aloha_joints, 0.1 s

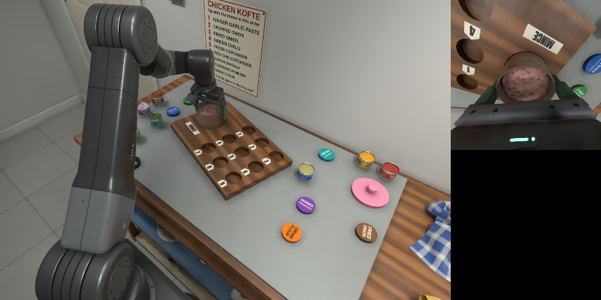R joints -29 54 62 -3 54 18, 677 255 82, 17 4 -99, -21 98 0, 103. Torso joints 493. Base. Camera 79 -293 701, 55 44 -71, 63 -78 0
[-0.506, 0.950, 1.078, -0.060, 0.948, 0.322, 0.94, 0.493, 0.000, 0.000, 0.000]

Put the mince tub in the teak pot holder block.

[-0.506, 0.965, 1.086, -0.062, 0.925, 0.324, 1.00, 0.493, 0.000, 0.000, 0.000]
